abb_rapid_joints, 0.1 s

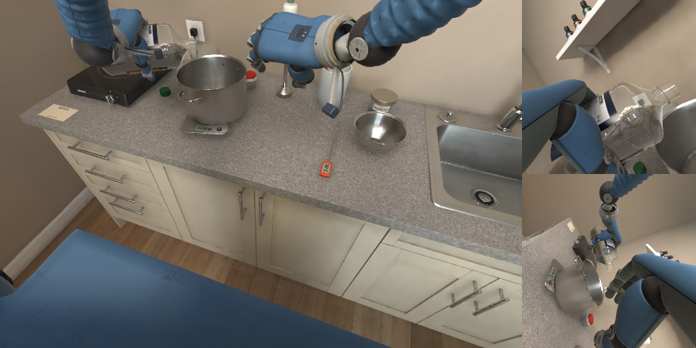R joints 135 -10 31 98 -37 27 -31, 741 211 273, 65 21 -73, 6 95 32, 77, tips 26 24 198, 37 126 199, 8 127 200, -22 127 193. L joints 130 7 -31 107 -4 47 25, 782 672 229, 52 25 -82, -70 -43 -57, 95, tips 27 -7 200, 37 -129 199, 7 -128 200, -22 -132 194. Torso joints 371. Camera 98 33 622, 62 22 -75, 34 -94 0
T_ROB_R: MoveAbsJ [135.3,-9.6,30.5,98.0,-36.8,27.2,-31.4], vmax, fine, tool0;
T_ROB_R: g_MoveTo 76.9;
T_ROB_R: Set_thumb [26.2,23.5,197.8];
T_ROB_R: Set_index [37.0,126.1,199.5];
T_ROB_R: Set_middle [7.6,126.6,199.6];
T_ROB_R: Set_ring [-21.5,127.4,193.4];
T_ROB_L: MoveAbsJ [130.3,7.0,-31.2,106.9,-4.2,46.9,24.7], vmax, fine, tool0;
T_ROB_L: g_MoveTo 95.0;
T_ROB_L: Set_thumb [27.2,-7.4,199.7];
T_ROB_L: Set_index [36.6,-128.9,199.3];
T_ROB_L: Set_middle [6.8,-127.6,199.6];
T_ROB_L: Set_ring [-22.0,-132.3,193.8];
Set_torso [371.1];

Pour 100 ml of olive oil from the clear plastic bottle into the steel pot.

T_ROB_R: MoveAbsJ [135.2,-9.6,30.5,98.1,-36.8,27.2,-31.4], vmax, fine, tool0;
T_ROB_R: g_MoveTo 77.2;
T_ROB_R: Set_thumb [26.1,24.1,197.5];
T_ROB_R: Set_index [36.8,126.5,198.9];
T_ROB_R: Set_middle [7.6,126.9,199.4];
T_ROB_L: MoveAbsJ [130.6,6.6,-31.4,106.9,-4.2,46.0,24.5], vmax, fine, tool0;
T_ROB_L: g_MoveTo 78.6;
T_ROB_L: Set_thumb [28.1,-36.5,198.7];
T_ROB_L: Set_index [36.6,-106.3,197.3];
T_ROB_L: Set_middle [6.9,-114.8,197.4];
T_ROB_L: Set_ring [-21.3,-128.5,193.8];
